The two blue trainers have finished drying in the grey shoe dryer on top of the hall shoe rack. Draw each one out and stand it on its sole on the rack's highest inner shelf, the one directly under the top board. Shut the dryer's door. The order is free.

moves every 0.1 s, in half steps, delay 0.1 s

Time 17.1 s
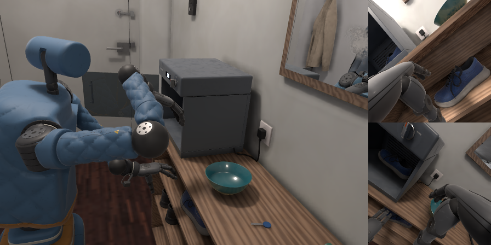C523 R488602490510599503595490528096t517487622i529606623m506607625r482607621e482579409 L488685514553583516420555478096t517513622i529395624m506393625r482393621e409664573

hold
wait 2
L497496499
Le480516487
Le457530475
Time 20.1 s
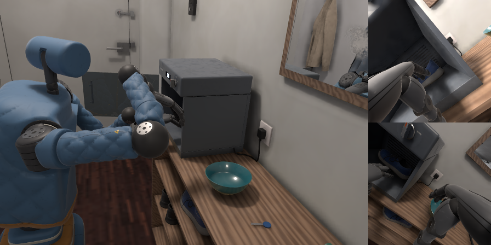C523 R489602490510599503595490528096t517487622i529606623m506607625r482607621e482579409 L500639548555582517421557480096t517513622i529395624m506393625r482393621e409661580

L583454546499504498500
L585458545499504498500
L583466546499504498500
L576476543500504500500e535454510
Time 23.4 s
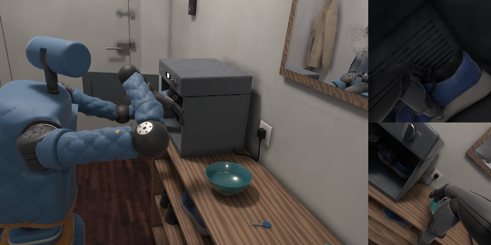C523 R489602490510599503595490528096t517487622i529606623m506607625r482607621e482579409 L541634580539592507409539486073t518499625i528406627m506412625r484410621e431634587

hold
Lr500504500
L495494496t500488501
L482490490501500494500i500501500
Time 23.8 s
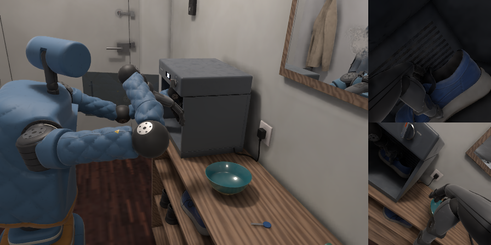C523 R488602490510599503595490528096t517487622i529606623m506607625r482607621e482579409 L541634580539592507409539486071t518498625i528408627m506414624r484411621e431634587

L462486482501498490500t500489500
L436488472501494487500i500501500
L417490461505492485500i500501500m500506500r500504500
L403494458504492488500t499489500i500502500e448548512
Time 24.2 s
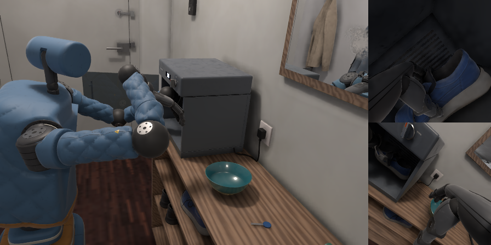C523 R488602490510599503595490528096t517487622i529606623m506607625r482607621e482579409 L531632575546588509413547484069t518497625i528409627m506414624r484411621e426640588

L398496462503492491500m500506500
L396498465503492493500
L396498465502492496500m500506499r500504500
L397500463502494499500i500501499
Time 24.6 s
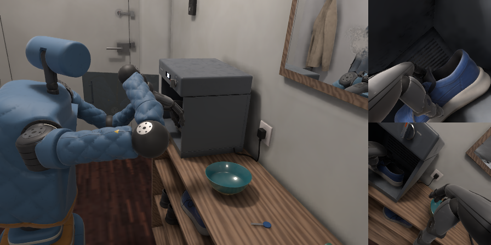C523 R488602490510599503595490528096t517487622i529606623m506607625r482607621e482579409 L509631567552584514418554480067t518496625i527411627m506415625r484412621e414651591

L400504458503494501500i500501500e469524496
L409512445502494503500t499489500i500501500m500506500e483524485
L422520432501496504500e495528467
L437528419499496506500t499489500m500506500r500504500e506530451
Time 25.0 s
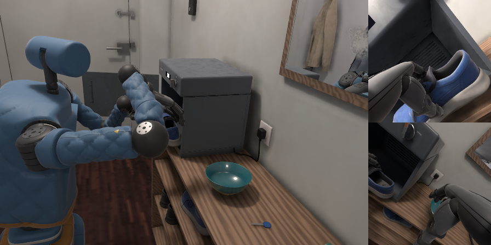C523 R488602490510599503595490528096t517487622i529606623m506607625r482607621e482579409 L488633556552584518419554477066t518496625i527412626m506416624r484412621e406657589

L448538414500494507500i500501500e511528440
L454550423499494510500t499489500m500507499e498530446
L456564440497496509500e476532460
L457580468497496509500e447532489
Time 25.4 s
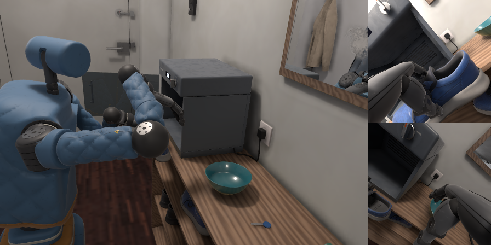C523 R489602490510599503595490528096t517487622i529606623m506607625r482607621e482579409 L476644540546587519418550473064t518495625i527413626m506417625r484413621e406664578

L462590496498496511500t499489500e428526514
L470594520497498509500i500501500e419514534
L481594534497500509500r500504500e420504545
L501590545497500507500e434492548
